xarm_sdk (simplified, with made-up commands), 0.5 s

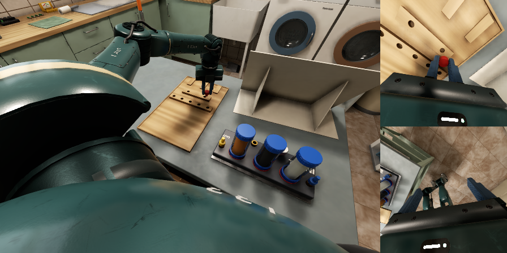R 327 -336 294, 1 -1 -100, -38 -92 1, 110. L 533 471 60, 0 1 -100, 77 -64 0, 22. Base. Head 50 49. Camera 80 59 517, 42 50 -76, 76 -65 0
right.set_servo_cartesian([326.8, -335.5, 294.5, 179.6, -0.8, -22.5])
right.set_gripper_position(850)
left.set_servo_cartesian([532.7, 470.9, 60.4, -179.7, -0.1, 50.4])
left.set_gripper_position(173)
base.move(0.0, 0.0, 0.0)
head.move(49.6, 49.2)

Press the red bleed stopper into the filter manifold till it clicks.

right.set_servo_cartesian([326.8, -335.7, 294.4, 179.6, -0.8, -22.5])
left.set_servo_cartesian([509.8, 356.9, 80.0, -179.7, 0.3, 39.7])
left.set_gripper_position(74)
head.move(49.4, 49.2)
